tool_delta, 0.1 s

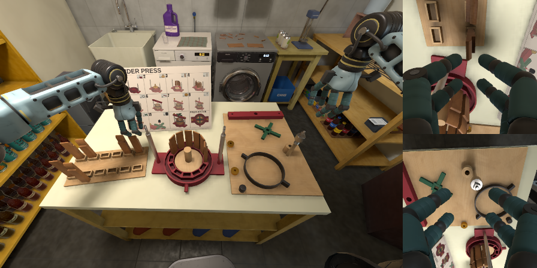R 397 323 411, -1 100 -1, -4 -1 -100, 45, tips 19 -30 131, 19 30 131, -19 30 131, -19 -30 131. L -253 427 409, 0 100 0, -12 0 99, 19, tips 19 18 131, 19 -17 131, -19 -17 131, -19 17 131. Base. Head -6 48. Camera 1426, 0 74 67, 100 0 0

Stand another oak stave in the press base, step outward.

R500500500500500500499t500499500i500500500m500500500r500500500 L500500507499500500500t500499500i500500500m500500500r500500500 B500500500
